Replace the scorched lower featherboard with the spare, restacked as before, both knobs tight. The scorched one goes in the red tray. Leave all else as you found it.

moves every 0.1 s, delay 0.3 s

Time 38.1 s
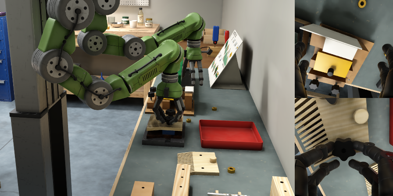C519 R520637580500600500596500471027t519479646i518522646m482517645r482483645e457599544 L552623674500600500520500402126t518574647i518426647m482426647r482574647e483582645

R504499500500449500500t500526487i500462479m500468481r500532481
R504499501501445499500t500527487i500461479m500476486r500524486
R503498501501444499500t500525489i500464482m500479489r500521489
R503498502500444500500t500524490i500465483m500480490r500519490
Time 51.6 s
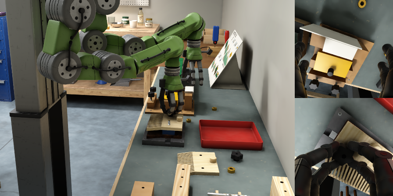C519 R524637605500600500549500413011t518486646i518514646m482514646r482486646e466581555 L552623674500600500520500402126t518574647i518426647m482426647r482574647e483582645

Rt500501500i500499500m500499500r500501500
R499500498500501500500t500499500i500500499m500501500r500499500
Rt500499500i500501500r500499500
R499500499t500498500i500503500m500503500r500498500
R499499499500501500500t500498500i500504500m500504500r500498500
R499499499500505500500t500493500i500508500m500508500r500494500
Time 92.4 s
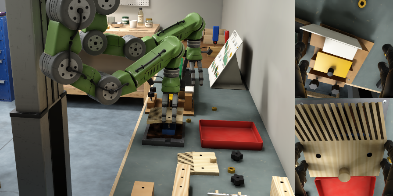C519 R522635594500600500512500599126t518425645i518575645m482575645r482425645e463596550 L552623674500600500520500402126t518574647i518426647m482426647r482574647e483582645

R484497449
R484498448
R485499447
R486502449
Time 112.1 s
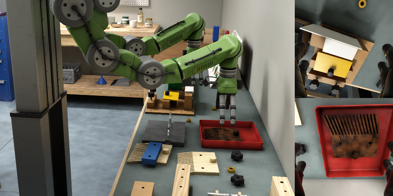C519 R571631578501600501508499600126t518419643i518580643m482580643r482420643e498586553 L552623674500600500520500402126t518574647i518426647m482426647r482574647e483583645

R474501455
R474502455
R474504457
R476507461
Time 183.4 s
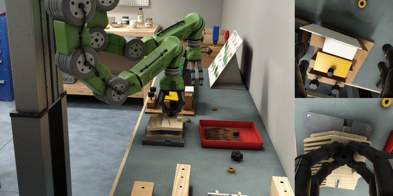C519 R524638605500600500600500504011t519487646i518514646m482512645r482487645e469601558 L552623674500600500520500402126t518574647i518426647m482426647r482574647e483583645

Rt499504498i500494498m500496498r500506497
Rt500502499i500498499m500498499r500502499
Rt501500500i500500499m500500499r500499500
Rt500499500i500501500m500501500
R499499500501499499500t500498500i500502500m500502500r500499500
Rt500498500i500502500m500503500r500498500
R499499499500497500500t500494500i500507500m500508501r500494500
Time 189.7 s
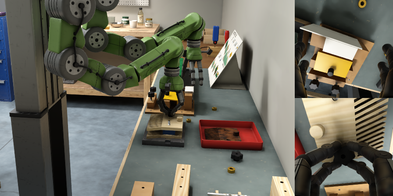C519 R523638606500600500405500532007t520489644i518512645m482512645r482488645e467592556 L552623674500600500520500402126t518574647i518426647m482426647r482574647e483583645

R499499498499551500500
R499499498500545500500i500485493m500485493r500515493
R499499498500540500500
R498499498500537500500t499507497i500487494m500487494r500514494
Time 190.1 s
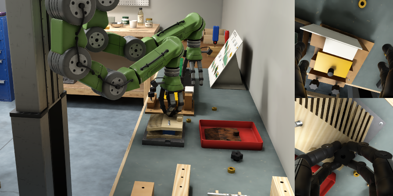C519 R524638606500600500459500591007t520489645i518512645m482512645r482488645e467595556 L552623674500600500520500402126t518574647i518426647m482426647r482574647e483583645

R498499498500534500500
R498499498500531500500t499506497i500488495r500512495
R498499498500530500500
R497499499500530500500
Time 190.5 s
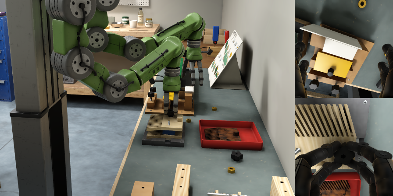C519 R524638606500600500515500599007t520488645i518512645m482513645r482489645e468598557 L552623674500600500520500402126t518574647i518426647m482426647r482574647e483583645

R497499499500528501500t499508496i500487494r500512494
R497499499500525501500t499509496i500486494m500484493r500513494
R497499499500524500500t499510496i500485493m500483492r500513493
R497499499500524500500t499512495i500483492m500481491r500514492
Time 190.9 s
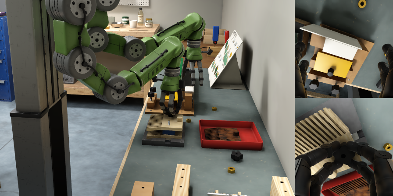C519 R524638605501600500555500584008t520487645i518511645m482513645r482490645e468599557 L552623674500600500520500402126t518574647i518426647m482426647r482574647e483583645

R497499500501523500500m500480491r500514492
R497499500501521500500
R497498500500521501500
R497498500500521501500
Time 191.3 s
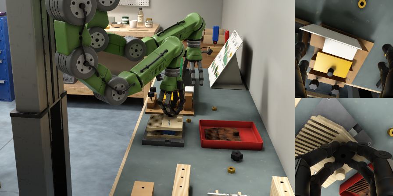C519 R524638605500600500576500565008t520486645i518511644m482514645r482492644e468600558 L552623674500600500520500402126t518574647i518426647m482426647r482574647e483583645

R497498500500521500500
R496498501500519500500
R496498501500513500500
R497498501t499513494m500491496r500511494
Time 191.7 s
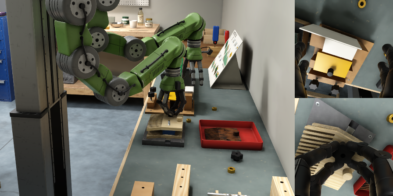C519 R524638605500600500592500539009t520486645i518511645m482513645r482493644e469601558 L552623674500600500520500402126t518574647i518426647m482426647r482574647e483583645

hold
Rt499512495i500483492m500493497r500509495
R498499500500500500500
hold
hold
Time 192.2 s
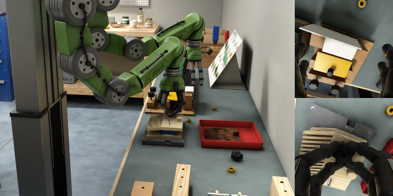C519 R524638605500600500596500528010t520486645i518512645m482507643r482494644e469602558 L552623673500600500520500402126t518574647i518426647m482426647r482574647e483583645

hold
R498499501t499511496i500485494m500494498r500508496
R497498502t500504498i500494497m500498499r500503498
Rt500499500i500501500m500501500r500499500
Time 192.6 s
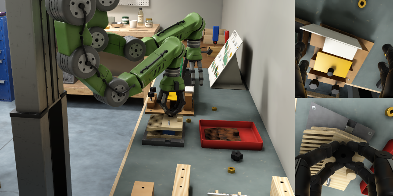C519 R524638605500600501595500530010t520486645i518512645m482508643r482494644e469602557 L552623674500600500520500402126t518574647i518426647m482426647r482574647e483583645

R497498502500501500500t500499500i500501500m500501500
Rt500498500i500502500m500502500r500497500
R497498502500500500500t500498500i500502500m500503500r500496500
Rt500495500i500505500m500506500r500493500
R497496502t499487501i500514501m500518502r500479502
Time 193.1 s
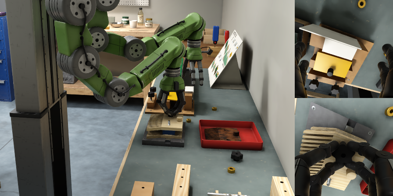C519 R524638605500600500595500530012t520485645i518513645m482508644r482493644e469602558 L552623673500600500520500402126t518574647i518426647m482426647r482574647e483583645

R497489502t499487501i500516502m500523503r500474503
R497482502500499500500t499493501i500515501m500524503r500472503
R501481496499494500500i500505501m500509502
R508483489499487500500i500499501m500500501r500498501
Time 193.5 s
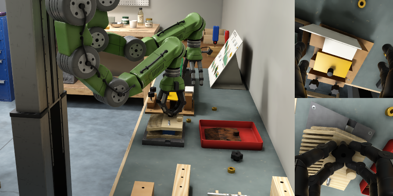C519 R524638605500600500595500530024t520479645i518519645m482513643r482491643e469602558 L552623673500600500520500402126t518574647i518426647m482426647r482574647e483583645

R518488478500478500500t500501500i500497500m500495500r500505500
R527493469500470500500r500507500
R532498464500465500500i500499500m500498500r500505500
R534500462500462500500
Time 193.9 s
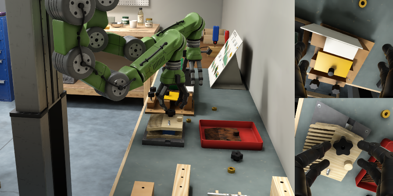C519 R525630604500600500592500539043t519471646i518530647m482532647r482465646e470596558 L551623674500600500520500402126t518574647i518426647m482426647r482574647e483583645

R534500462500462499500
R533500462500462499500
R533501462500462499500
R534501461500462499500
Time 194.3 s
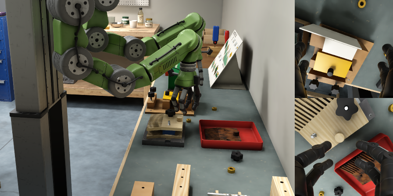C519 R539629589499600500562500579040t519472646i518528647m482528647r482472646e475592553 L552623673500600500520500402126t518574647i518426647m482426647r482574647e483583645

R534502461500462499500
R534502461500462499500
R534502462500462499500
R533503462499462499500
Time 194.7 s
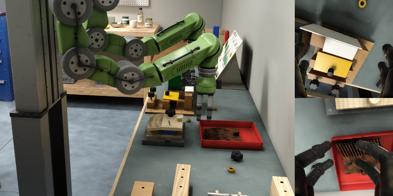C519 R554630573499600501510499600040t519472646i518528647m482528647r482472646e484587549 L552623674500600500520500402126t518574647i518426647m482426647r482574647e483583645

R531507465499463498500
R527511469500467498500
R519517478500473499500
R510521487500479499500
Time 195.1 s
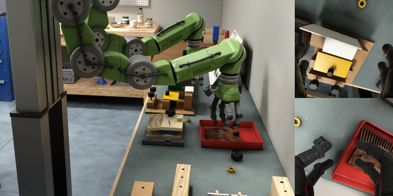C519 R569631557498600500454499589040t519472646i518528647m482528647r482472646e495581544 L552623674500600500520500402126t518574647i518426647m482426647r482574647e483583645

R503519494500488499500
R500513499
R498507500
R498502500
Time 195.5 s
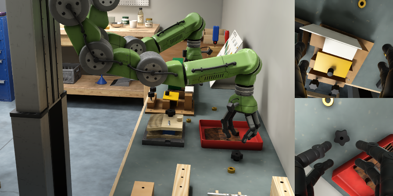C519 R579639547499600500422499563040t519472646i518528647m482528647r482472646e502578540 L552623674500600500520500402126t518574647i518426647m482426647r482574647e483583645

hold
R499499500
R499501500
R499507499
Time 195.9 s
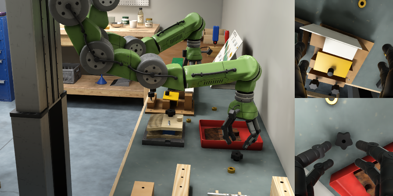C519 R579643547499600500420499560040t519472646i518528647m482528647r482472646e502580540 L552623674500600500520500402126t518574647i518426647m482426647r482574647e483583645

R498514499
R498519499
R499520500500500499500
R499516499
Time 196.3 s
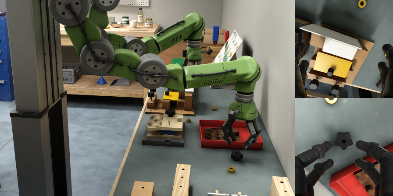C519 R579644547499600500420499560040t519472646i518528647m482528647r482472646e502580540 L552623674500600500520500402126t518574647i518426647m482426647r482574647e483583645

R498511499
R498506499
hold
hold
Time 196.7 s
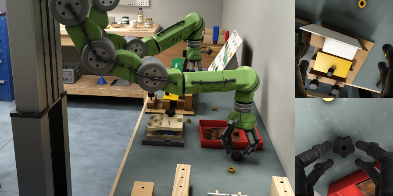C519 R579652547500600500420500560040t519472646i518528647m482528647r482472646e502582540 L552623674500600500520500402126t518574647i518426647m482426647r482574647e483583645

hold
Rt500505500i500494500m500494500r500505500
Rt500511500i500489500m500489500r500511500
Rt500504500i500494499m500494499r500506499
Rt500513496i500480493m500481493r500519494
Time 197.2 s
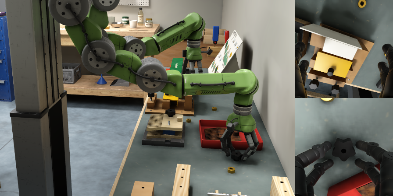C519 R579654547500600500420500560040t519472646i518528647m482528647r482472646e502583540 L552623674500600500520500402126t518574647i518426647m482426647r482574647e483583645

Rt500522490i500467484m500469485r500530485
Rt500528486i500461479m500465480r500535480
R499494499i500463480m500477487r500523487
R499486499t500529486i500462479m500478487r500523487
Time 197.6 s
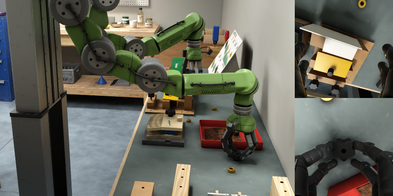C519 R579654547500600500420500560026t519479646i518521646m482518645r482482645e502583540 L552623674500600500520500402126t518574647i518426647m482426647r482574647e483583645

R499480500t499528487i500462480m500479488r500522488
R498477500i500463480m500479488
R498474500500496500500t500526488i500463481m500480489r500520488
R497472500500488500500t500524489i500464482m500481490r500519490
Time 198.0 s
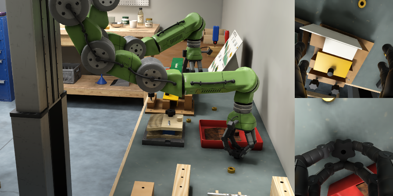C519 R579651547500600500420500560022t519481645i518519645m482505640r482495640e502583540 L552623674500600500520500402126t518574647i518426647m482426647r482574647e483583645

R491472503500476501500i500465483m500482490r500518490
R482472508500462501500t500523490i500466483m500483490r500517490
R473477513500454500500t500522491i500467484m500484491r500517491
R466484516500451500500i500468485m500484492r500516492
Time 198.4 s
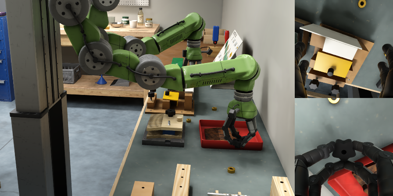C519 R578640547501600500416501554022t519481645i518519646m482505641r482495641e501580540 L552623674500600500520500402126t518574647i518426647m482426647r482574647e483583645

R463491517500450501500t500521491m500485492r500515492
R462495517499450501500i500469486m500486493
R462498518499450501500t500520492i500471487m500487493r500513493
R462499518500450501500t500519492
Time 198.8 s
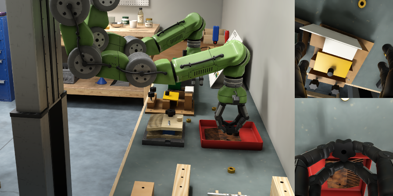C519 R568631552501600500400501494022t518481646i518520646m482505641r482495641e491579542 L552623674500600500520500402126t518574647i518426647m482426647r482574647e483583645

R462499518500450501500i500472488m500488494r500512494
R462499518500450501500i500473488m500489494r500511494
R461499518500450501500t500518493e472500500
R461499518500450501500i500473489m500489495e474505499
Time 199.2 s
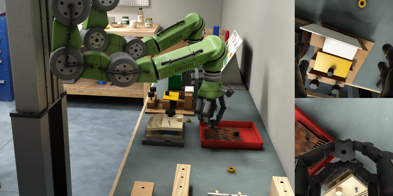C519 R552629560501600500431501428023t518481646i518520646m482505641r482495642e477580543 L552623674500600500520500402126t518574647i518426647m482426647r482574647e483583645

R462500517500451501500e476507499
R464501516500453501500e478507498
R468501515500457501500e481503497
R471503514500462501500t500517493i499475489m500490495r500510495e484505497 Le500499500
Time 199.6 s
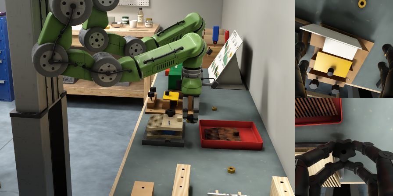C519 R536628568501600500498500400023t518481646i518520646m482505641r482494642e464580543 L552623674500600500520500402126t518574647i518426647m482426647r482574647e483583645

R476504511500468501500e487503497
R480506508500474501500e489501497
R486507506500481501500i499475490m500491496r500509496e493500498
R492508503500488500500e496502499
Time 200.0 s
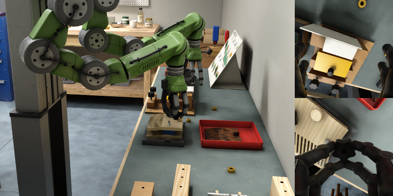C519 R523629574501600500558500419023t518481646i518520646m482506642r482494642e455583541 L552623674500600500520500402126t518574647i518426647m482426647r482574647e483583645

R497505500501494500500e499502499
Ri499476490e500501500
R499500499
R498500499500500500500
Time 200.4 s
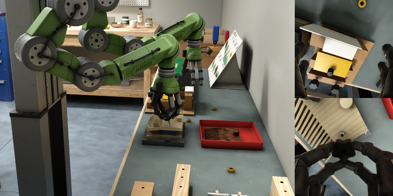C519 R517632577500600500580500440023t518481646i518520646m482506642r482494642e451583540 L552623674500600500520500402126t518574647i518426647m482426647r482574647e483583645

hold
R500499501
R501499503499500500500
R502500504
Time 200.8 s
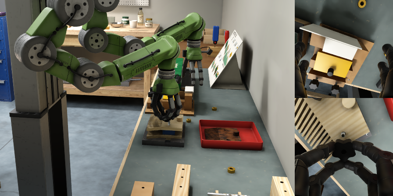C519 R517633577500600500581500441023t518481646i518520646m482506642r482494642e451584540 L552623674500600500520500402126t518574647i518426647m482426647r482574647e483583645

R503500504
R502500504
R502499504
R502500504
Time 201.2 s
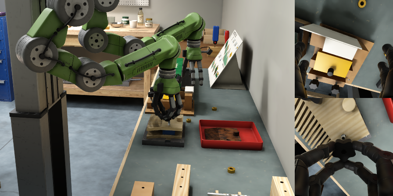C519 R518633579500600499581500441023t518481646i518520646m482506642r482494642e452583541 L552623674500600500520500402126t518574647i518426647m482426647r482574647e483583645

R501501503
R501502502
R500502500
R499503499
